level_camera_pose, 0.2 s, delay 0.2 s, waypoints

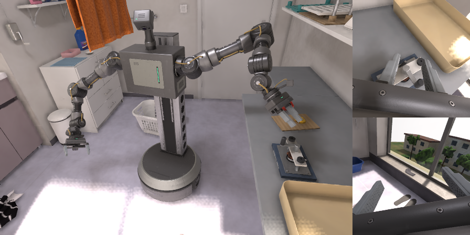R -644 807 879, 48 7 -87, -78 -41 -46, 110. L 447 493 659, 52 55 -66, -79 0 -62, 42. Base. Camera 1514, -4 56 83, 100 7 0
R339702470548507413422459454110 L612623415552555434421500438042 B500500500

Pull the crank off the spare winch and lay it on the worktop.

L613633413548563439421500438042
